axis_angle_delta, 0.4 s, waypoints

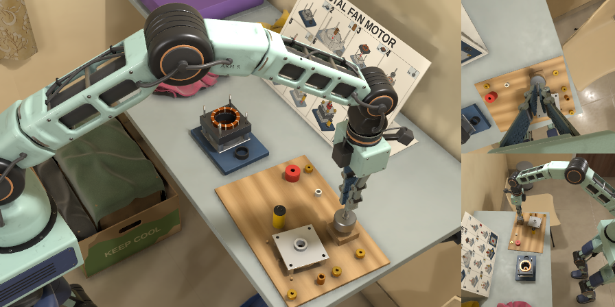R 599 -271 125, 0 0 -100, -22 -98 0, 7. Base. Camera -60 -761 1092, 41 55 -73, 80 -59 0

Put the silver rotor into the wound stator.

position: -0.5 6.3 4.0; rotation: 0.74 -0.51 -0.44 0.5; gripper: 0.0
base: -0.1 0.1 0.0
